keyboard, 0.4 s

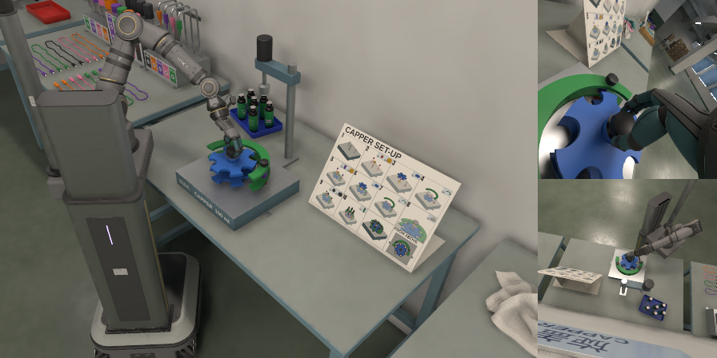R -111 908 1265, 1 100 1, 56 0 -83, 38, tips 9 13 104, 22 62 106, 5 65 106. Base. Camera 1082, 1 63 77, 100 -1 0

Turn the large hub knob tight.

> a1 e23 x15 thumb -1 -2 0 index -1 3 0 middle 0 2 1
